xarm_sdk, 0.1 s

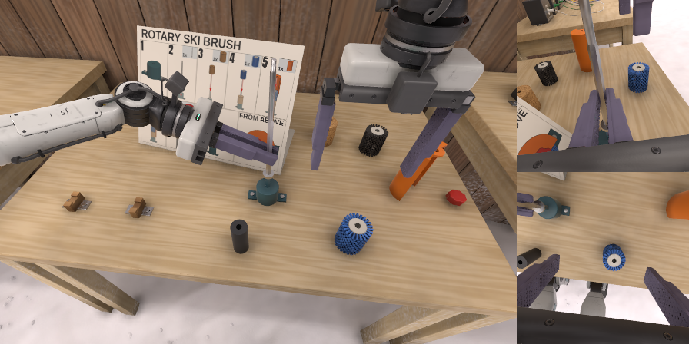R 424 -121 209, 0 0 -100, 0 -100 0, 128. L 496 22 140, -1 -93 -38, -100 1 0, 11. Camera 148 8 485, 66 7 -75, 11 -99 0
right.set_servo_cartesian([423.6, -120.9, 209.5, 180.0, 0.0, 0.0])
right.set_gripper_position(850)
left.set_servo_cartesian([495.7, 21.6, 139.9, 179.6, -67.9, -90.0])
left.set_gripper_position(71)

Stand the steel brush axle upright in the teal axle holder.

right.set_servo_cartesian([423.7, -121.0, 209.5, 180.0, 0.0, 0.0])
left.set_servo_cartesian([495.6, 22.1, 133.4, 179.6, -68.0, -90.0])
left.set_gripper_position(1)
